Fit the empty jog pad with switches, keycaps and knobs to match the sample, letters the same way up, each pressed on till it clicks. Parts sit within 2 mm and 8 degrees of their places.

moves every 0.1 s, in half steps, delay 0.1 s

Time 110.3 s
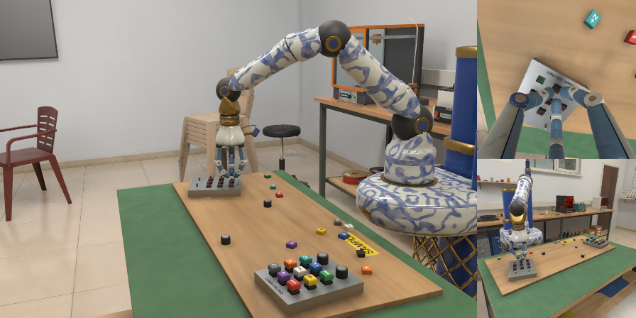C514 R491598583500600500496500400010t500488647i512507647m489506647e562501563

Rt500505500i495497500m505497500
Rt500504500i495497500m505497500
R502502500t500503499i497498498m504498498
R502512500t500506497i494496496m507496496
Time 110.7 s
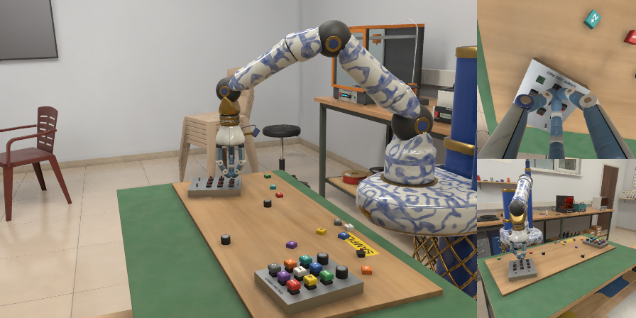C514 R491598583500600500496500400000t500493648i508505648m493504648e562501563

R500520500i494496496m507496496
R498524500
R500522500t500507497i492495496m508495496
hold
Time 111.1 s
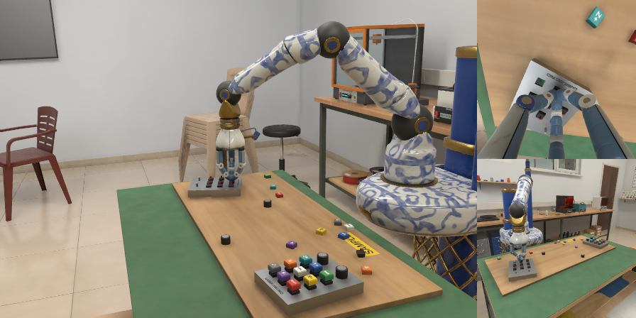C514 R491600583500600500496500400000t500495646i506503646m495503646e561502563

R500518498
hold
hold
R500500498t500503499i496498499m504498498e499500492
R503480494t500499500i499500500m500501500e508494489
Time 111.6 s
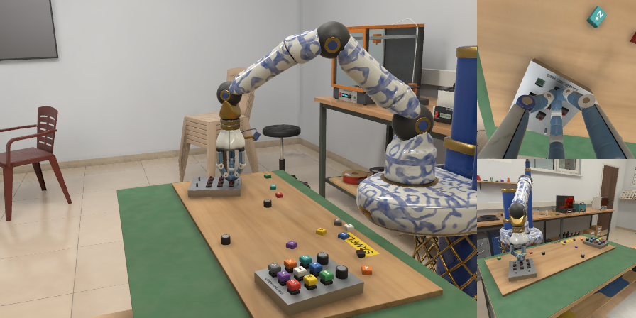C514 R491601583499600500496500400000t500495646i506502646m494503647e561502563

R509464483i501500500m499501500
R520456467t500494500i505503500m495503500
R534470445t500490499i510506499m491505499
R543490426t500486500i513508500m488507500
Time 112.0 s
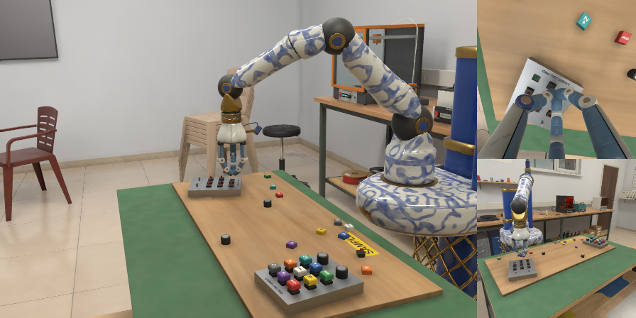C514 R493594580500600500496500400000t500492647i507504647m493505647e565498561

R552498407t500489500i509506500m490505500
R560500396
R562500393
R562500393
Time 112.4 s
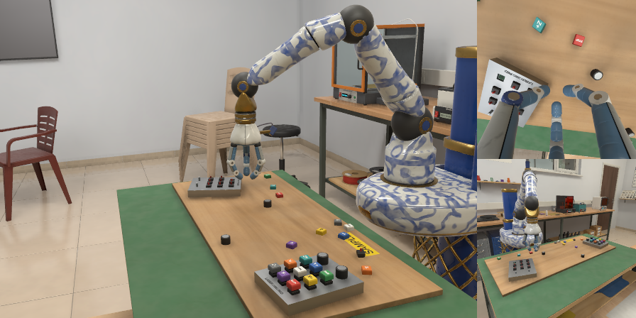C514 R504593561499600500496500400026t500479647i518510646m482510647e576491554

R563500391e548482467
R563500391e546486469
R563500391e541488472
R562500393498502500500e538492476
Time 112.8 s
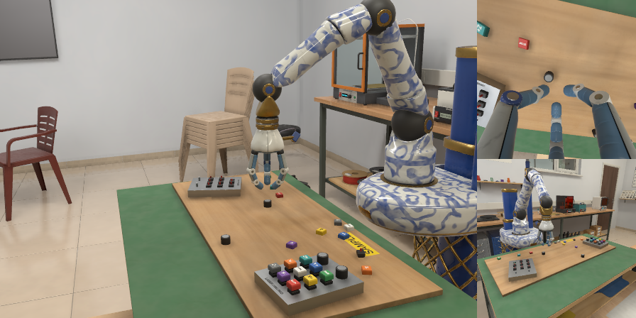C514 R518593538499600501496501400027t500478647i519511646m481511647e587487548

R562500393e535494475
R562500393
R562500393498500498500
R563500391
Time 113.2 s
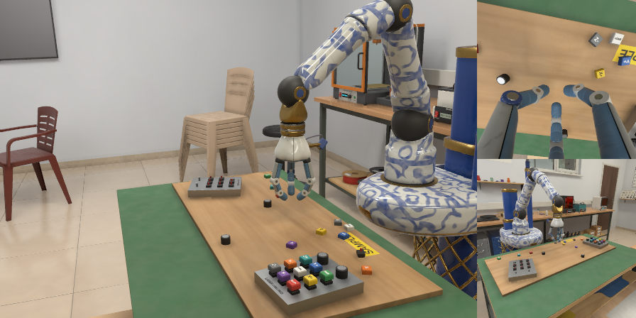C514 R532593515499600500495500400027t500478647i519511646m481511647e595486543

R563498391
R563500391
R562506393
R562512395e520520451
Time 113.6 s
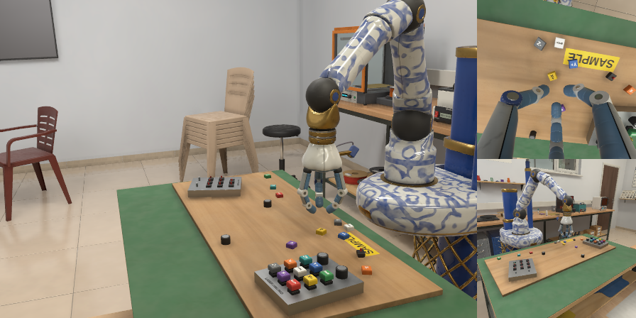C514 R546593492500600501495500400027t500478647i519511646m481511647e600487536

R554522408e519524448
R545530424
R531530446
R520522465
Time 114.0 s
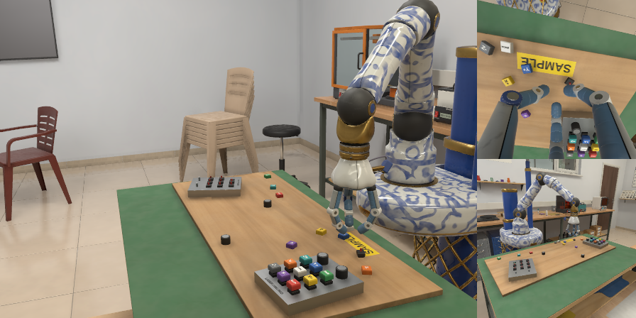C514 R558597473500600501495501400027t500478647i519511646m481511647e603492525

R511512482
hold
R500500500
hold
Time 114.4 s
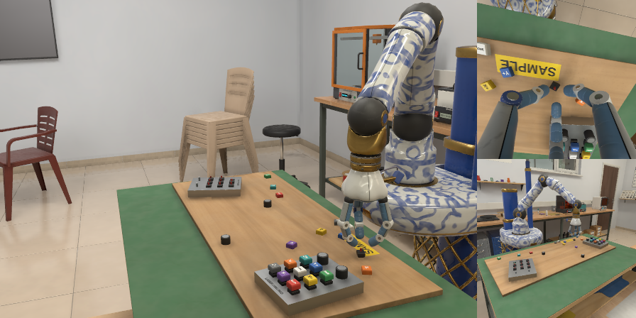C514 R561601468500600500495500400027t500478647i519511646m481511647e604494522

hold
hold
R500512502
R499526504
